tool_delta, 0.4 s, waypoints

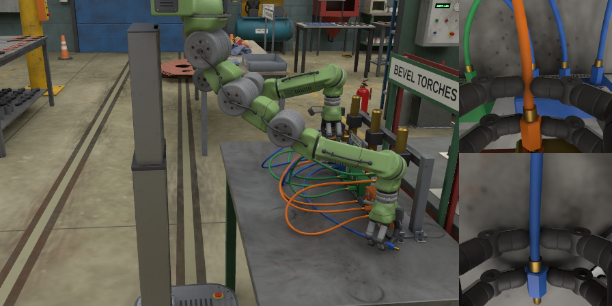R 460 740 1181, 4 100 -4, 71 0 70, 5, tips 18 -11 131, 18 10 131, -18 16 131, -18 -15 131. L 394 590 1680, 4 100 0, -3 0 100, 3, tips 19 3 128, 18 -16 130, -18 -15 131, -18 10 128. Base. Camera 738, 0 36 93, 100 -1 0

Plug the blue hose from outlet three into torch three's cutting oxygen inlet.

R499502504500500500495t500515488i500476482m500475483r500525483 L497500498500500499497t500487491i500521486m500526483r500480487 B500500500
